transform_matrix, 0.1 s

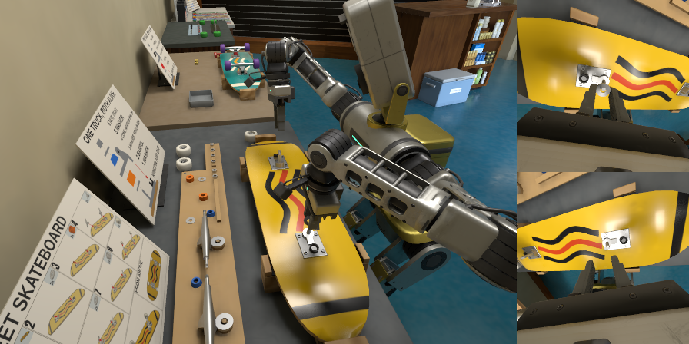R 305 -134 208, 0 26 -97, -1 -97 -26, 31. L 314 226 154, 0 -25 -97, 0 -97 25, 24. Base. Camera 518 749 645, -14 -82 -56, -99 17 -1
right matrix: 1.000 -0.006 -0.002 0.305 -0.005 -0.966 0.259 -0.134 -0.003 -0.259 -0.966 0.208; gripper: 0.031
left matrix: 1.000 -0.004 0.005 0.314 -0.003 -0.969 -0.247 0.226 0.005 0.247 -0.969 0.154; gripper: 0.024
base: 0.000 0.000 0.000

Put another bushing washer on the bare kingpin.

right matrix: 1.000 -0.006 -0.002 0.306 -0.005 -0.966 0.259 -0.134 -0.004 -0.259 -0.966 0.208
left matrix: 1.000 -0.003 0.000 0.308 -0.003 -0.966 -0.259 0.224 0.001 0.259 -0.966 0.154; gripper: 0.000
